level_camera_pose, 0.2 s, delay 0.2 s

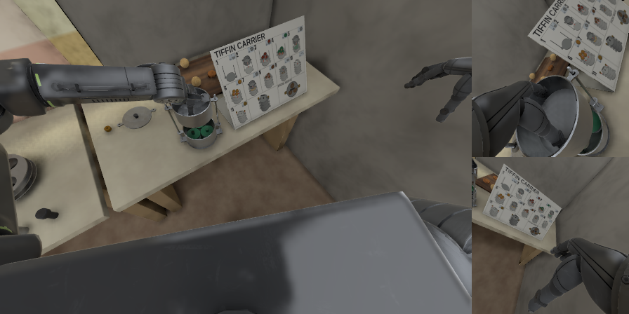R 411 278 282, 0 100 0, -17 0 98, 81, tips 13 -11 103, 18 89 104, 3 90 105, -11 90 102, -24 88 86. L -144 443 410, -1 100 -1, 4 -1 -100, 81, tips 10 7 104, 19 -99 100, 3 -99 105, -8 -34 56, -18 -33 50. Base. Camera 614, 0 89 46, 100 0 0
R603570321500600500483500598081t500500500i500500500m500500500r500500500l500500500 L464611352499600499504499400081t500500500i500500500m500500500r500500500l500500500 B500500500

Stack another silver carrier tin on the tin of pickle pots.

L464621352t502522489i501494496m498484491r500500499
